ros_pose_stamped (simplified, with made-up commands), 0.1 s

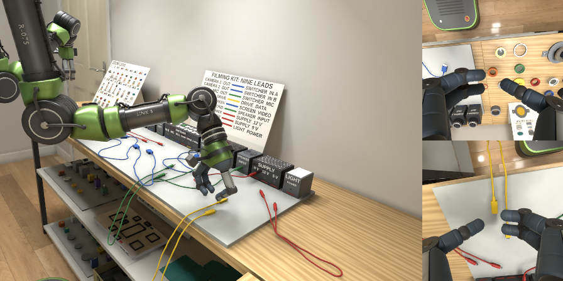R 398 -505 64, 0 0 -100, 5 100 0, 23, tips 0 -20 130, 12 19 131, -12 19 130. L 371 369 230, 0 0 -100, 18 98 0, 20, tips 0 19 130, 12 -18 131, -12 -18 131. Base. Camera -92 -966 447, 67 66 -33, 72 -69 7
right_pose: {position: {x: 0.3981, y: -0.5049, z: 0.0641}, orientation: {x: -0.026, y: -1.000, z: -0.001, w: 0.001}}
right_gripper: {position: 0.0225}
right_thumb: {thumb_x: 0.0000, thumb_y: -0.0204, thumb_z: 0.1298}
right_index: {index_x: 0.0115, index_y: 0.0193, index_z: 0.1306}
right_middle: {middle_x: -0.0115, middle_y: 0.0193, middle_z: 0.1305}
left_pose: {position: {x: 0.3708, y: 0.3691, z: 0.2300}, orientation: {x: -0.089, y: -0.996, z: 0.000, w: 0.002}}
left_gripper: {position: 0.0204}
left_thumb: {thumb_x: 0.0000, thumb_y: 0.0195, thumb_z: 0.1296}
left_index: {index_x: 0.0115, index_y: -0.0181, index_z: 0.1306}
left_middle: {middle_x: -0.0115, middle_y: -0.0181, middle_z: 0.1306}
base: {forward: 0.0000, left: 0.0000, turn_left: 0.000}

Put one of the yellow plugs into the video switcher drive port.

right_pose: {position: {x: 0.3911, y: -0.5021, z: 0.0435}, orientation: {x: -0.018, y: -1.000, z: -0.001, w: 0.001}}
right_gripper: {position: 0.0227}
right_index: {index_x: 0.0115, index_y: 0.0191, index_z: 0.1305}
right_middle: {middle_x: -0.0115, middle_y: 0.0191, middle_z: 0.1304}
left_pose: {position: {x: 0.3707, y: 0.3691, z: 0.2300}, orientation: {x: -0.089, y: -0.996, z: 0.000, w: 0.002}}
left_gripper: {position: 0.0207}
left_thumb: {thumb_x: 0.0000, thumb_y: 0.0196, thumb_z: 0.1291}
left_index: {index_x: 0.0115, index_y: -0.0182, index_z: 0.1301}
left_middle: {middle_x: -0.0115, middle_y: -0.0182, middle_z: 0.1301}
base: {forward: 0.0001, left: 0.0000, turn_left: 0.000}
